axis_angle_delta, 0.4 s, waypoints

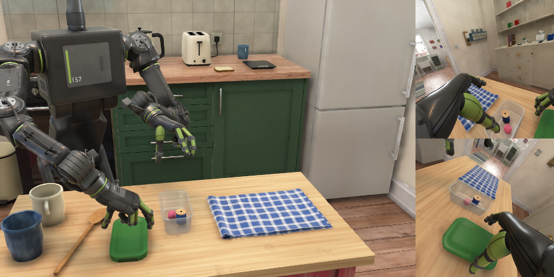R 620 -123 63, -12 6 -99, 50 87 -1, 96, tips 15 -12 123, 24 106 124, 6 106 125, -10 40 66, -21 39 59. L 556 66 190, 54 -21 -82, -77 -52 -38, 95, tips 15 9 124, 24 -100 126, 6 -102 125, -10 -40 66, -21 -39 59. Camera 1485 -486 674, -75 55 -37, 59 81 0

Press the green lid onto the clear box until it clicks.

right position: 0.0 0.0 0.0; thumb: 0.0 0.0 0.0; index: 0.0 0.1 0.0; middle: -0.1 0.0 0.0; little: 0.0 0.0 0.0
left position: -2.2 1.1 -4.6; rotation: -0.78 -0.12 0.61 26.2; gripper: 9.5; thumb: 0.0 0.0 0.1; index: 0.0 -0.3 -0.1; middle: 0.0 0.1 0.0; ring: 0.0 0.0 0.0; little: 0.0 0.0 0.0
